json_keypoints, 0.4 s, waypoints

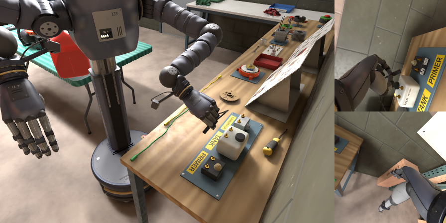R 523 -342 271, 0 0 -100, 100 0 0, 96, tips 15 -12 123, 21 106 124, 4 106 125, -13 107 122, -28 104 102. L 652 111 153, 39 49 -78, -92 23 -32, 0, tips 18 -37 106, 19 -52 109, 7 -45 63, -10 -44 56, -22 -42 51. Base. Camera 977 -294 626, -64 43 -63, 56 83 0
{"right": {"points": [523.3, -342.2, 390.7, 465.2, -342.1, 270.7, 581.2, -342.0, 270.6], "thumb": [14.9, -12.0, 123.1], "index": [21.1, 105.6, 124.2], "middle": [3.9, 106.3, 125.3], "ring": [-12.5, 106.7, 121.6], "little": [-28.1, 104.3, 102.2]}, "left": {"points": [605.3, 52.0, 246.5, 642.9, 113.1, 149.8, 661.3, 108.5, 156.1], "thumb": [18.0, -36.8, 106.3], "index": [19.3, -51.5, 108.5], "middle": [6.5, -44.7, 63.2], "ring": [-9.8, -43.6, 55.9], "little": [-21.9, -41.9, 51.1]}, "base": [0.0, 0.0, 0.000]}

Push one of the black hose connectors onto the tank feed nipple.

{"right": {"points": [523.3, -342.1, 390.7, 465.2, -342.0, 270.8, 581.2, -341.9, 270.7]}, "left": {"points": [598.3, 77.7, 227.3, 647.3, 158.0, 152.1, 664.7, 149.5, 157.0], "thumb": [18.1, -42.4, 104.1], "index": [20.4, -45.7, 104.7], "middle": [6.5, -44.1, 63.2], "ring": [-9.9, -43.7, 55.5], "little": [-21.6, -42.0, 51.2]}}
